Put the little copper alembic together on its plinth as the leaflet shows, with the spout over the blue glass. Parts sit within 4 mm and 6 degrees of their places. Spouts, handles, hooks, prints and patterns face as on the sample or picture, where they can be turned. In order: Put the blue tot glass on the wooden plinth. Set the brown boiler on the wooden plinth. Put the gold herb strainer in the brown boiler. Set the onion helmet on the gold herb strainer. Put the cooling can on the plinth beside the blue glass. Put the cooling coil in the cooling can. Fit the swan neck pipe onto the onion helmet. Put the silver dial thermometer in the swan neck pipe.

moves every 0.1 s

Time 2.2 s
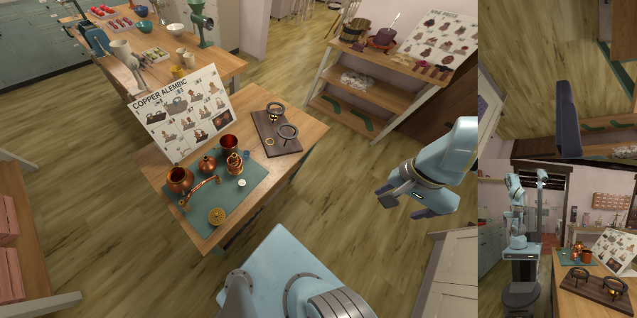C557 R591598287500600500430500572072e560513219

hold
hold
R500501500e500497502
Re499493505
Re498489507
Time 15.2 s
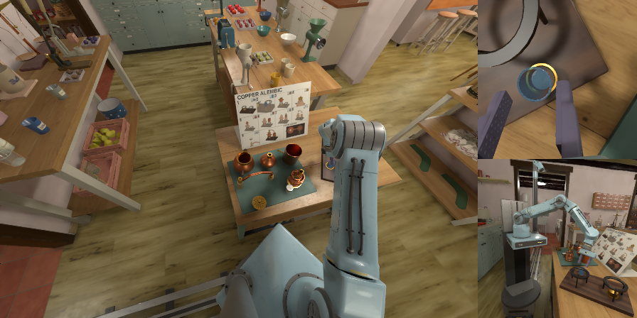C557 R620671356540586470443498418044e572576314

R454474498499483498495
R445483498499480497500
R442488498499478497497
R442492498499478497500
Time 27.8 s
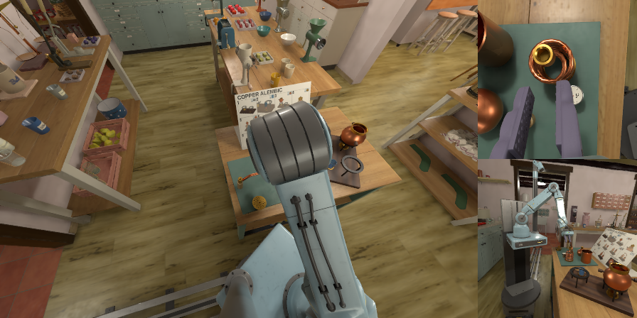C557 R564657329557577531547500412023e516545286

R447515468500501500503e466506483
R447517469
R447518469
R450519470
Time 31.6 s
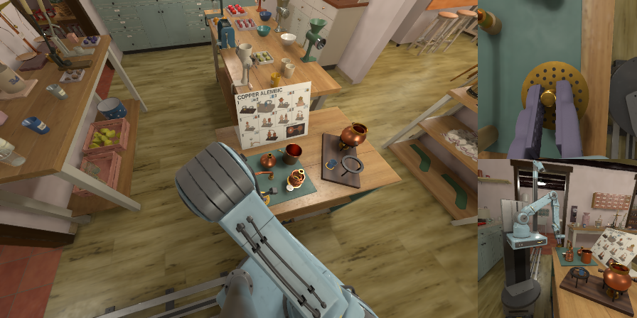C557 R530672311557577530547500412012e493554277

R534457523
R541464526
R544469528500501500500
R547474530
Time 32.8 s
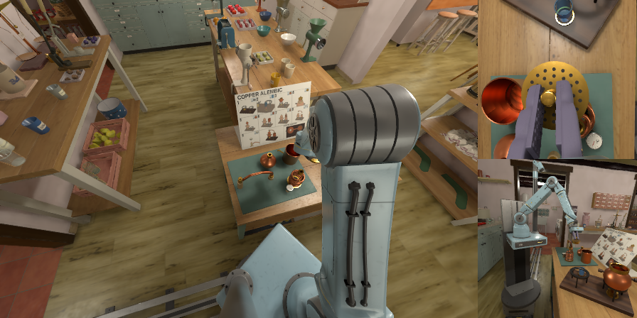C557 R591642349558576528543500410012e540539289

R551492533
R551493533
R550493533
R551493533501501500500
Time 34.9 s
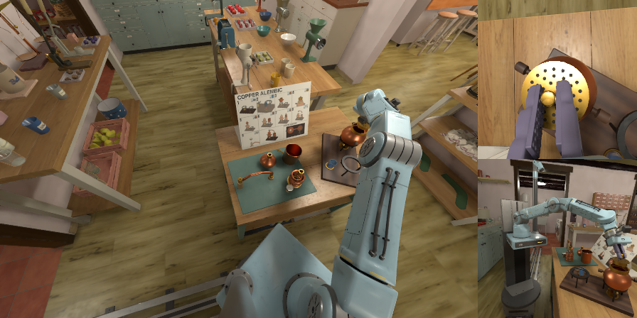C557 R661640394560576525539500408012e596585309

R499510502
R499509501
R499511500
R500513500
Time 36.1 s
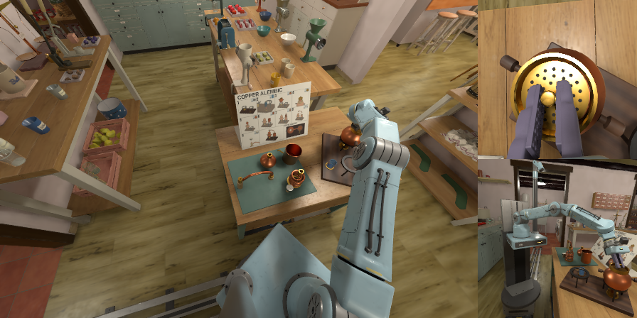C557 R660652395560576525539500408012e596592311

hold
R500500500
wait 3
R500500500500500500510
hold
hold
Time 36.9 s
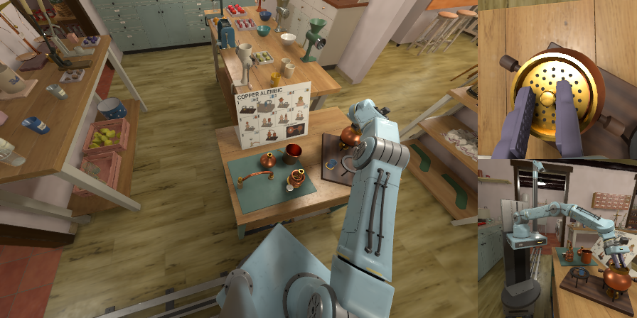C557 R660652395560576525539500408022e596592311

hold
R500497500
R501491499
R497482498
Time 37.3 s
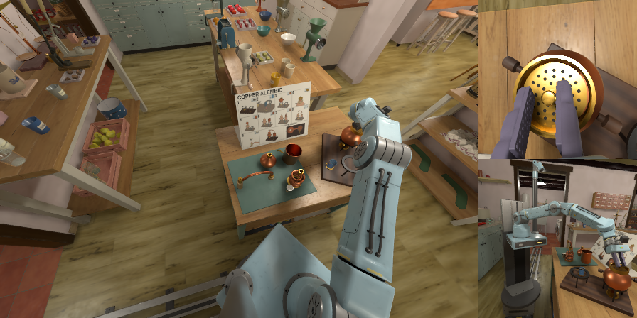C558 R661649394560576525539500408022e596591311

R489473496500499500500
R477472494
R464483491500498500500
R453495489500498500503
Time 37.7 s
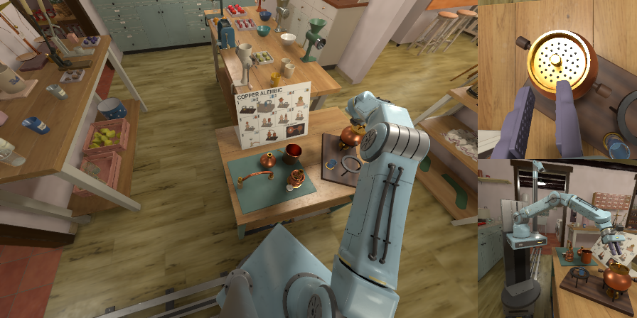C557 R648640392559576527541500409022e590575308

R448502487500498500500
R444504486500497500500
R442506485499497500500
R442507485499497500504
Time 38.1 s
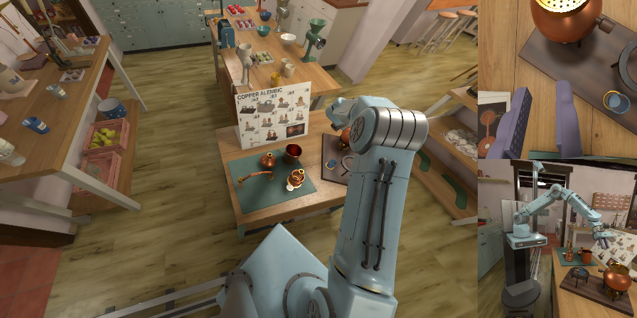C557 R624642386558576529545500411027e574561306

R443509485500497500500
R442509485500498500500
R442509485500498500500
R443510486500497500503
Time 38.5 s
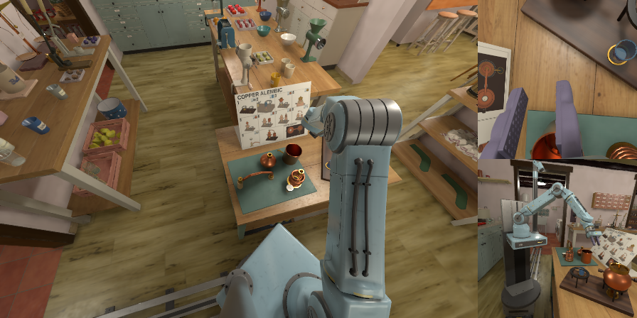C557 R599646379557576532549500413031e556555304

R443511485499497500500
R442511485499497500500
R443512486
R444513486500498501503
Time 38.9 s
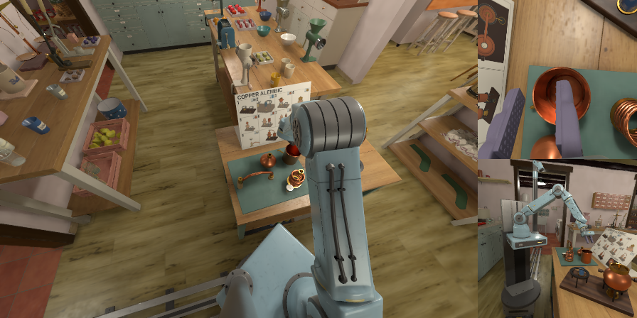C557 R574651373555576534552500415034e538553301

R444515485500497501500
R445516485500497500500
R447519487500497500500
R455520489500498500500
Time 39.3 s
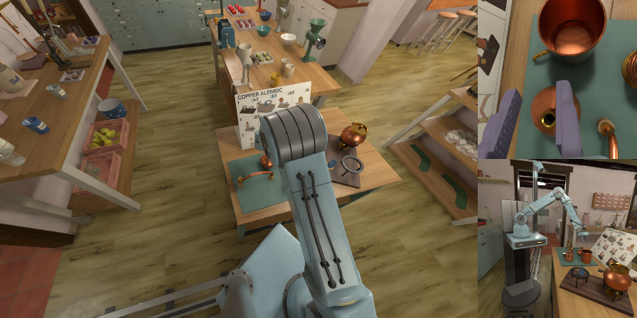C557 R551659367553576537556500417035e523555298

R469519491
R482517495499499500500
R493510499
hold
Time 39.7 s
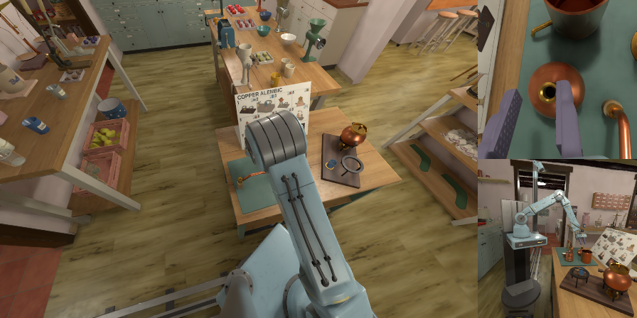C557 R544664365553576537557500418035e516559299

R500500500
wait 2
R500506500501500500500
R500513500
R500519500
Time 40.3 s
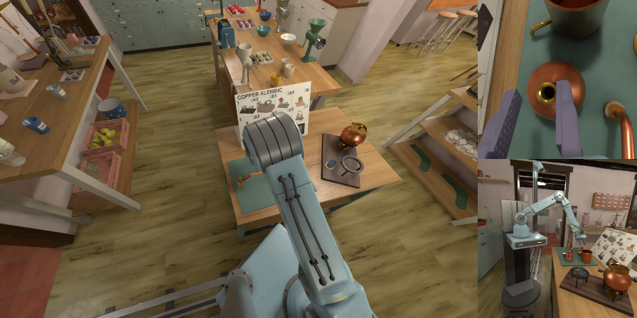C557 R544667365553576537557500418035e515561300

R500520501
R499517501
R499512501
R500506501
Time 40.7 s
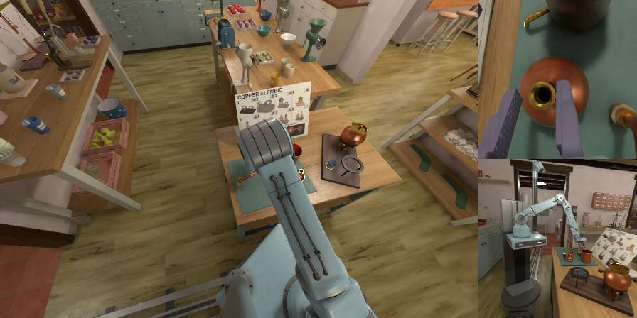C557 R544674366553576537557500418035e513567302

R500502500
R500500500
hold
R500500500500500500481
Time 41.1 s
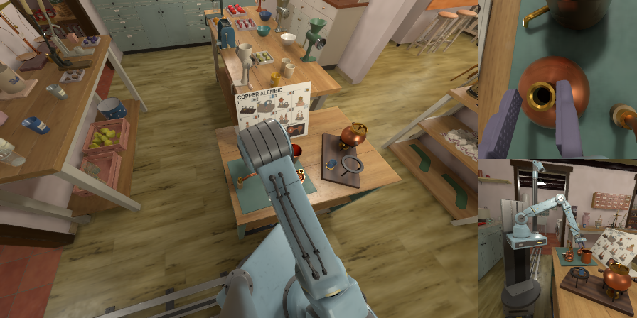C557 R544675366553576537557500418035e513568302

hold
hold
hold
hold
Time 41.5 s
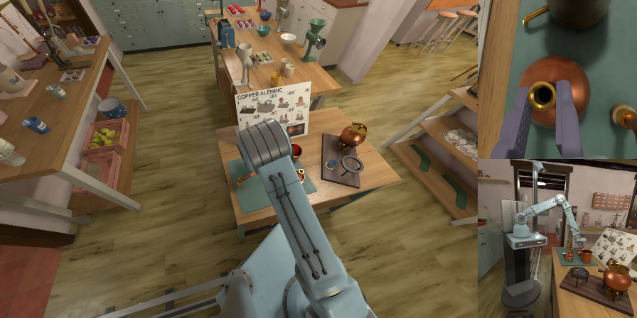C557 R544675366553576537557500418023e513568302

hold
hold
R500500500500500500490
hold
hold
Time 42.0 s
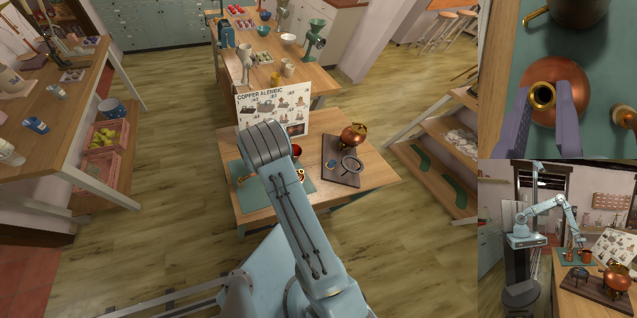C557 R544675366553576537557500418022e513568302

hold
hold
R500490500
R501479501
R505463501
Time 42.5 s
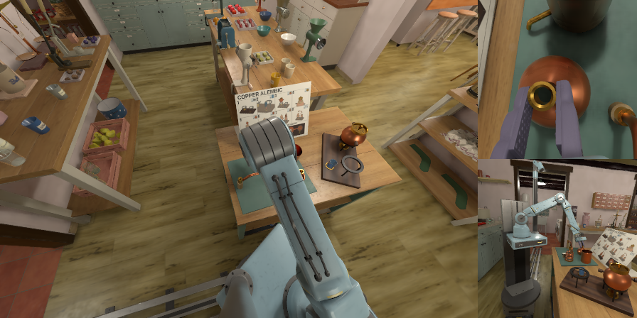C557 R544671366553576537557500418022e514564301

R509452502
R516446504
R526447507500499500500
R537453510
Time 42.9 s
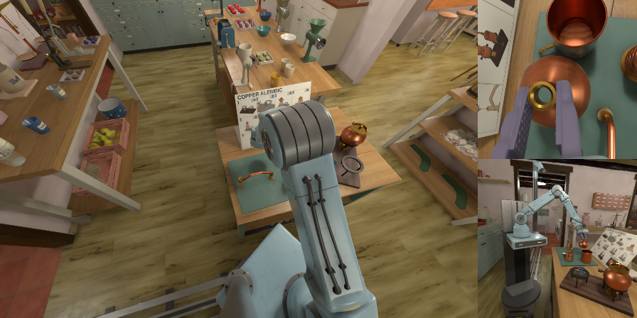C558 R551649367553576537558500418022e525549294

R545460511500498500500
R551470513
R555478514500498500500
R556484514500498500500
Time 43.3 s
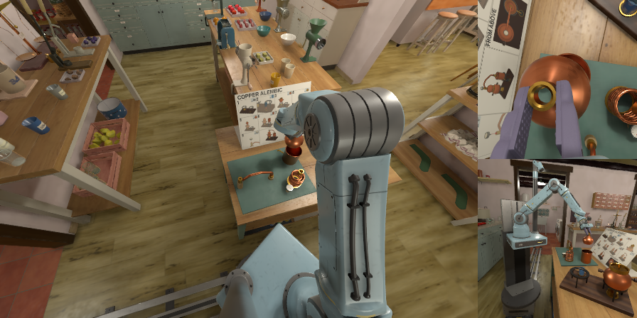C557 R572635373552576538560500420022e541542292

R558485514501498500500
R558486514501498500500
R558486515500498500500
R559487515500498500500
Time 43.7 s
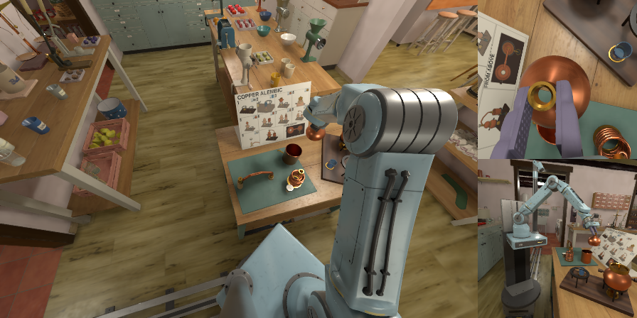C558 R598629379551576540562500422022e558543294

R558487514500498500500
R558487513500498500500
R558486514500498500500
R558486514501497500500
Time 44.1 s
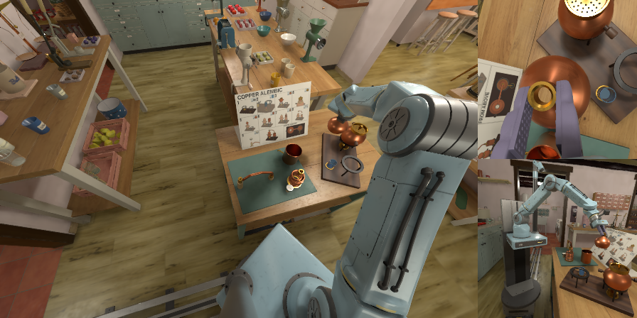C557 R623624385550577541564499423022e577548295

R558488514501497499500
R558492514500498499500
R558497514500498500500
R552509513
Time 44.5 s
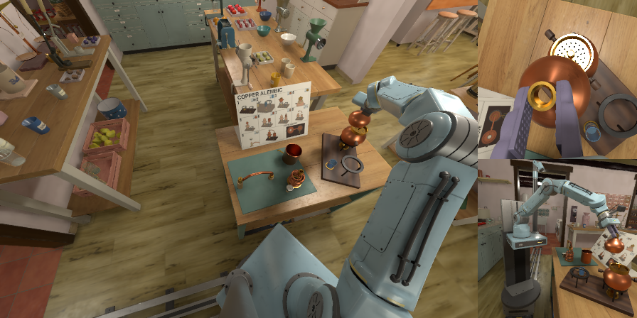C558 R649620391548577542567499425022e595559296

R543519510501498499500
R525524507
R510520503500499500500
R500511501
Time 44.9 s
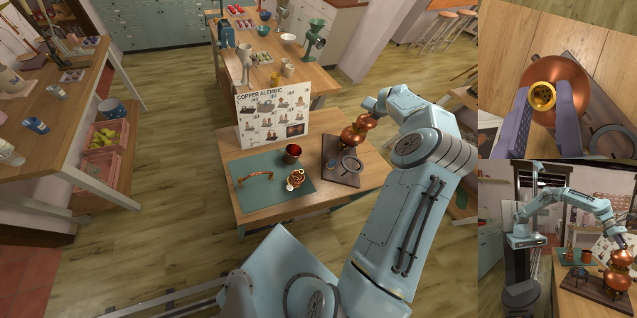C557 R661629394548576544568499427022e603572300

R499504501
R499500500
hold
hold
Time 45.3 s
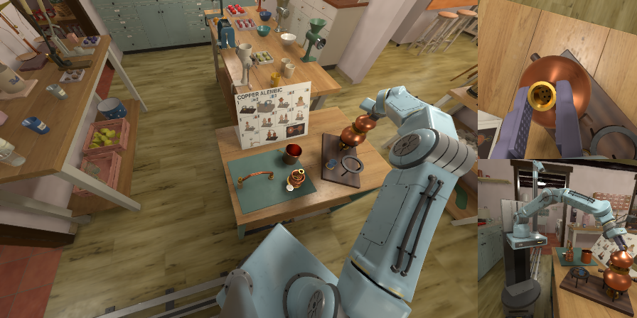C558 R661630394548576544568499427022e603573300

hold
R500501500
R500503500
R500505500
R499505500
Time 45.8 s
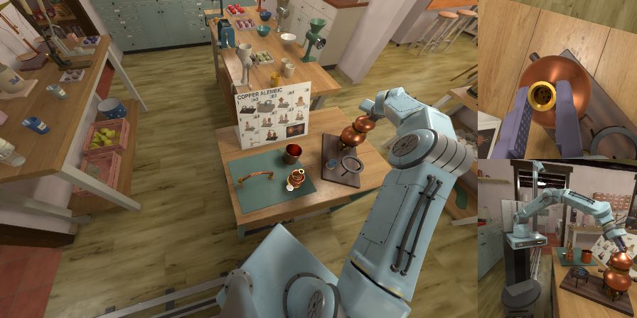C557 R661632394548576544568499427022e603573300

R499505500
R499505500
R500505500
R500504500
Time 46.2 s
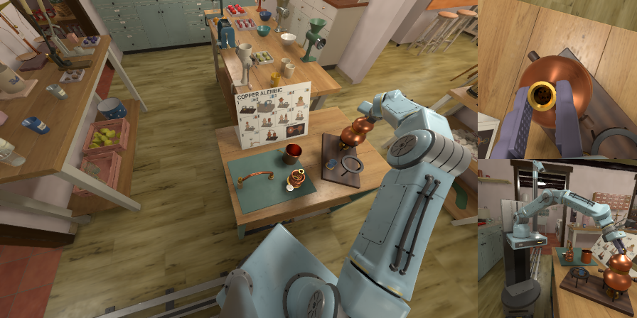C558 R661634394548576544568499427022e604574300

R500505500
R500505500
R500504500
R500503500
hold
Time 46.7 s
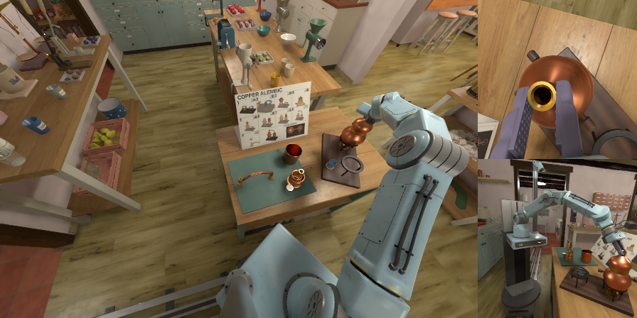C557 R661636394548576544568499427022e604575301

hold
R500500500
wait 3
R500500500500500500512
hold
hold
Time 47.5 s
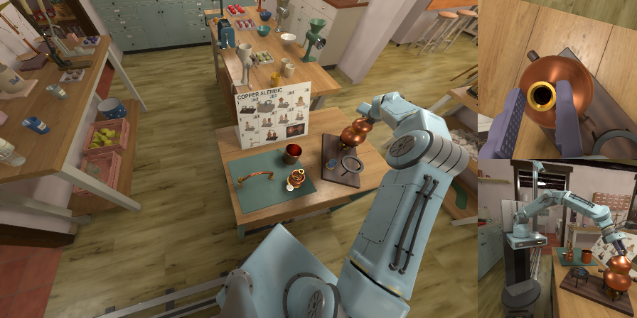C557 R661636394548576544568500427035e604575301

hold
hold
R501494499
R501486498
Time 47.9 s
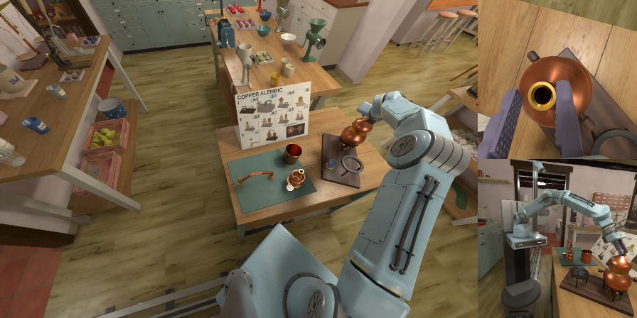C558 R661634394548576544568499427035e604574300

R496475497500502500500
R488468497500505500497
R469479496499512501500
R453498493498519502497
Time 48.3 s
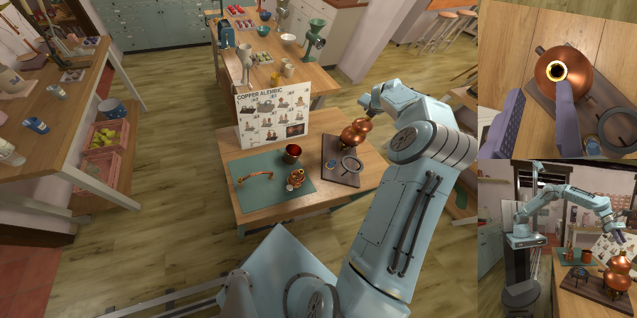C557 R652625392552577537558500419030e597566300

R446513493498522503500
R446519491498523503500
R447524491498522503500
R446525492499522503495
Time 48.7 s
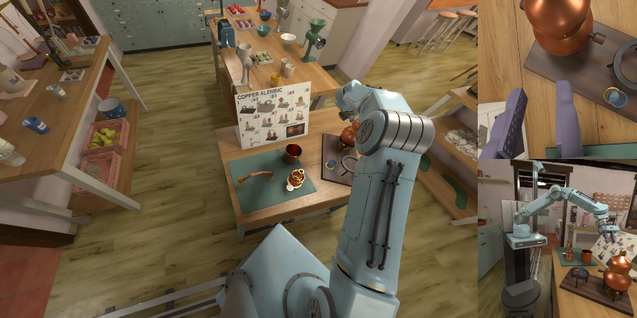C557 R629633389557580517529500404028e579564306

R447527492499522503500
R448527492499521503500
R447528492499521503500
R448528492500520503496
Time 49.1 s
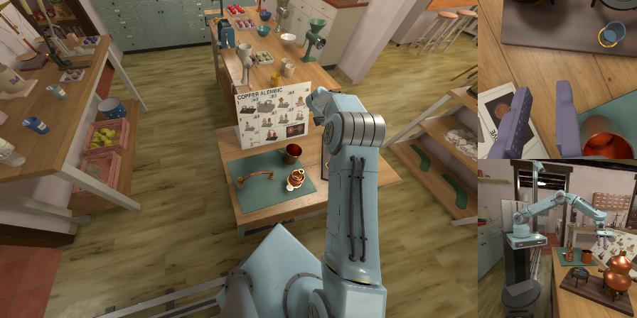C557 R606645385556583499497501400023e564569312

R449528493500520503500
R449529492500520504500
R452529493500519503500
R457527494501517503500
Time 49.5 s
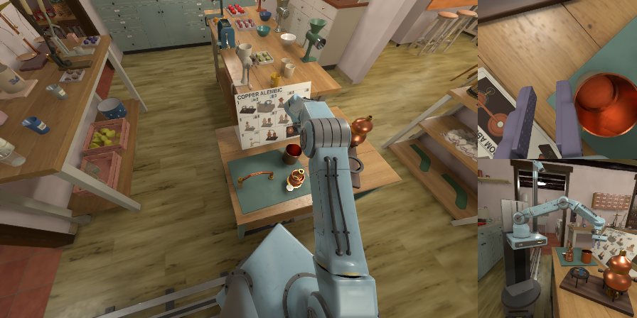C557 R585657382550585484469501405021e553578317

R469522496501512502500
R482516497500507501497
R492509498500504501497
hold
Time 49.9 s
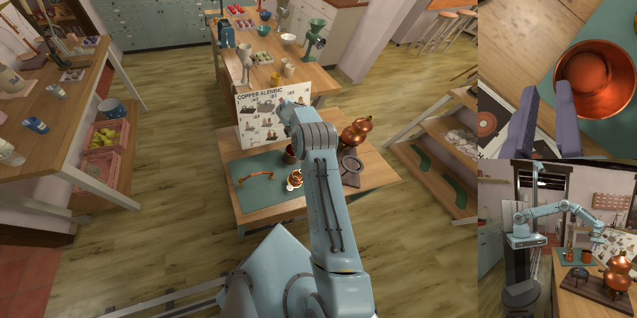C558 R578663381546586480459501409018e549583318

R500500500500500500500
hold
hold
hold
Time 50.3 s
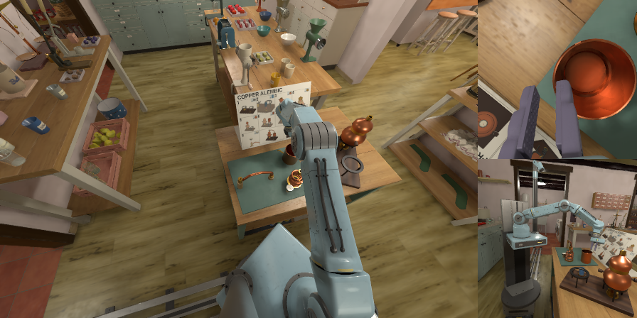C557 R578663381546586480459501409018e549583318

R500507500
R500515500500499501500
R501521501
R501521501
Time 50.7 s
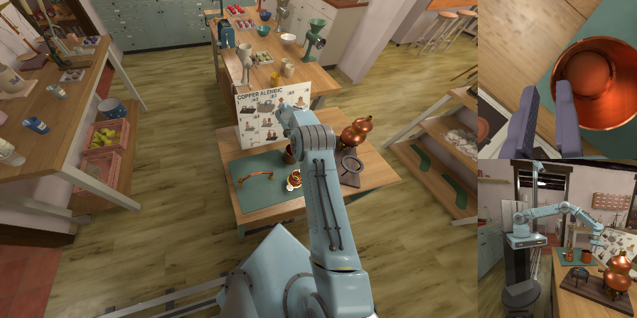C557 R578670382546587480460500408018e550587319

R500518501
R500513501
R500506501500500500500
hold
